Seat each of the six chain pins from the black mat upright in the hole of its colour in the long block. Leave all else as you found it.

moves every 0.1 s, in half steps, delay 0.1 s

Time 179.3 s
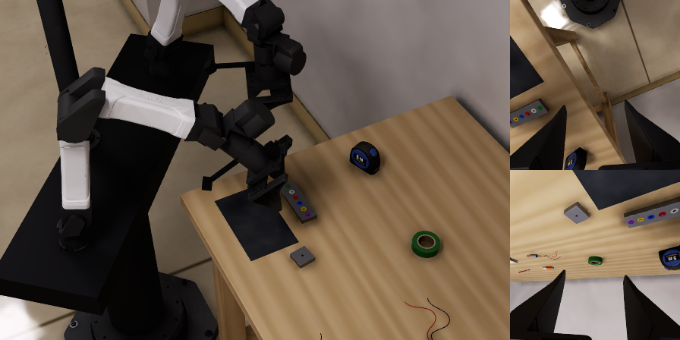C546 R509840553570571492513498599075 L491844628501600500487500599075

hold
hold
hold
hold
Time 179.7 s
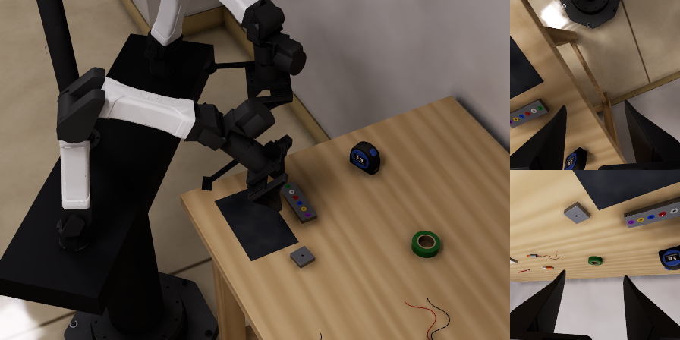C546 R509840553570571492513498599075 L491844628501600500487500599075

done
